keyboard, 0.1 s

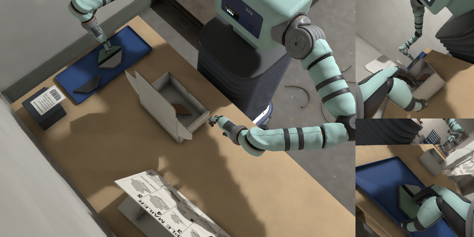R -308 1355 937, -7 99 8, 66 10 -74, 49, tips 13 8 104, 18 70 105, 4 70 105. L 156 1241 509, -19 97 17, 71 26 -66, 40, tips 12 -13 105, 17 -66 105, 3 -65 105. Base. Camera 2194, 1 92 40, 100 -1 0

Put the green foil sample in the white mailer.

R> d5 s5 k3 l2 middle -1 0 0
